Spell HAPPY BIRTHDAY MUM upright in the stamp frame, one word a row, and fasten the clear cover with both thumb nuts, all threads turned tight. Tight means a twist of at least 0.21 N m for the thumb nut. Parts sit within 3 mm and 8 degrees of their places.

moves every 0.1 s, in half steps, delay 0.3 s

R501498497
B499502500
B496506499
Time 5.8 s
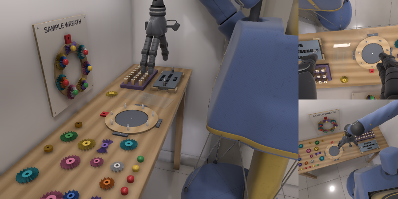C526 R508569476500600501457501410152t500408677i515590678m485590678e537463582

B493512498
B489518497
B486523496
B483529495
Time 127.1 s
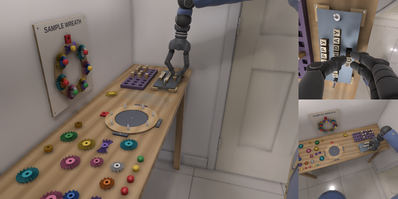C526 R535602540494600494597505476007t500485676i515514678m485516678e648496525

Rt500499500i500501500m500501500
Rt500497500i500503500m500503500
Rt500497500i500504500m500503500
hold
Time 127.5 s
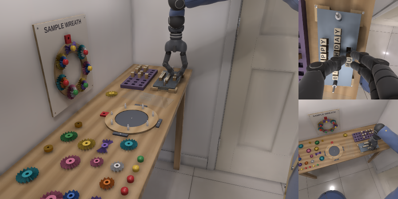C526 R534602539504600500597497475008t500484677i515515678m485517679e637490523

hold
Rt500498500
hold
hold
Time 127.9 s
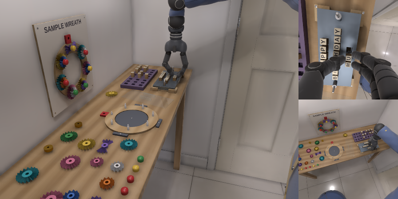C526 R534602539504600500597497475014t500482677i515518678m485519679e636490523

Rt500498500
hold
hold
R498480501
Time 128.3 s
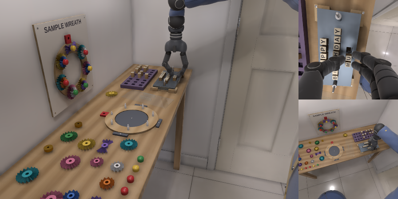C526 R534602539504600500597497475015t500481676i515519678m485520679e636490523

R489466506
R470472522500502500500
R449486540m500499500
R433494555503502501500
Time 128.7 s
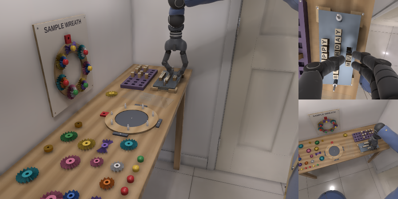C526 R533600540503600500597497475016t500480676i515519678m485520679e636489523

R426496564e411502490
R423496567501502502500e401504486
R420496566501504504500e396512485
R422496565
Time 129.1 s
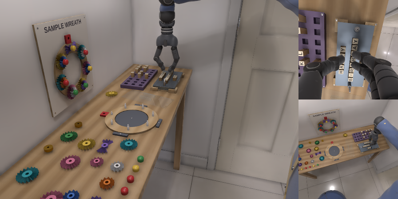C526 R521598550503600500596497474016t500480676i515519678m485519679e625488522

R425496562503502503500
R437500553
R450502542505502502500
R470508524
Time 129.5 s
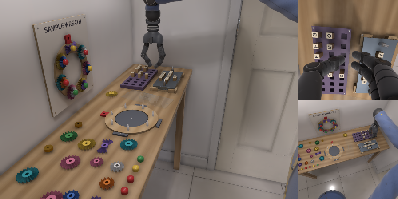C526 R503597565502600499596498472016t500480676i515519678m485519679e602489518

R488512509
R499508503
hold
R501498497500500500500
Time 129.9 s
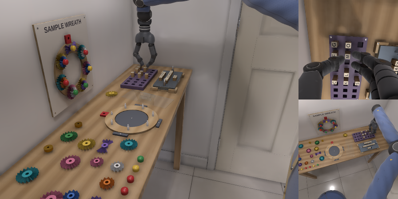C526 R494600573501600500596499471016t500480676i515519678m485519679e586494513

hold
hold
R501504497
R501510497
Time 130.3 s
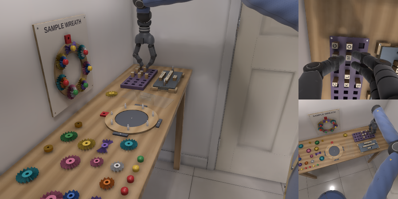C526 R493600573501600500596499471016t500480676i515519678m485519679e586495514

R501514497
R501510497t500503501i500495500m500494500
R500504496t500504501
R500500496t500505500i500495500m500493499
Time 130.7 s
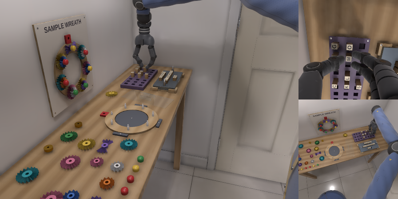C526 R493603573501600500596499471016t500480676i515519678m485519679e585496514

Rt500501500i500494500m500498499
Rt500500499i500498500m500499499
R499496498t500505498i500498499m500495498
R499492498t500508497i500498498m500494498
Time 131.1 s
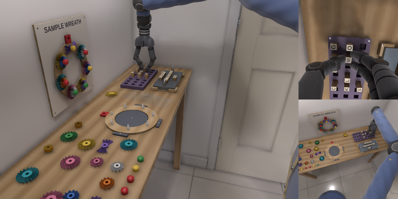C526 R493604573501600501596499471009t500482677i515514678m485515679e585497514

R501478497t500507498
R503460497
R506448493
R514448486501500502500i500499500
